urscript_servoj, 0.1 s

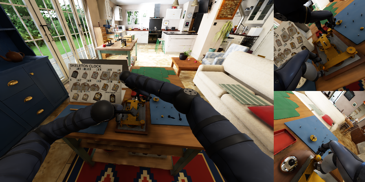R joints 89 -8 -91 50 63 -115 131, 610 -8 83, 0 0 -100, 19 -98 0, 29, tips 15 25 124, 23 68 125, 6 69 125, -10 40 67, -22 39 59. L joints 54 36 -54 136 37 -111 72, 440 118 84, 0 -1 -100, -100 -3 0, 16, tips 13 -31 124, 24 -62 126, 6 -61 125, -10 -42 57, -21 -41 51. Torso joints 580. Base. Camera 137 6 514, 80 5 -60, 6 -100 0
servoj([1.5597, -0.1378, -1.5898, 0.8738, 1.1014, -2.0125, 2.2921]) # right
rq_move(179) # right
set_thumb([0.015, 0.025, 0.124]) # right
set_index([0.023, 0.068, 0.125]) # right
set_middle([0.006, 0.069, 0.125]) # right
set_ring([-0.010, 0.040, 0.067]) # right
set_little([-0.022, 0.039, 0.059]) # right
servoj([0.9487, 0.6292, -0.9508, 2.3649, 0.6460, -1.9375, 1.2524]) # left
rq_move(213) # left
set_thumb([0.013, -0.031, 0.124]) # left
set_index([0.024, -0.062, 0.126]) # left
set_middle([0.006, -0.061, 0.125]) # left
set_ring([-0.010, -0.042, 0.057]) # left
set_little([-0.021, -0.041, 0.051]) # left
set_torso([0.580])
set_base([0.000, 0.000, 0.0000])

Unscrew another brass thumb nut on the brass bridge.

servoj([1.5608, -0.1364, -1.5897, 0.8764, 1.1010, -2.0117, 2.2891]) # right
rq_move(178) # right
set_middle([0.006, 0.070, 0.125]) # right
servoj([1.0212, 0.6059, -1.0329, 2.3465, 0.6513, -2.0075, 1.4054]) # left
rq_move(252) # left
set_thumb([0.019, -0.048, 0.119]) # left
set_index([0.022, -0.051, 0.122]) # left
set_middle([0.006, -0.055, 0.122]) # left
set_ring([-0.010, -0.043, 0.056]) # left
set_base([0.000, 0.000, -0.0002])
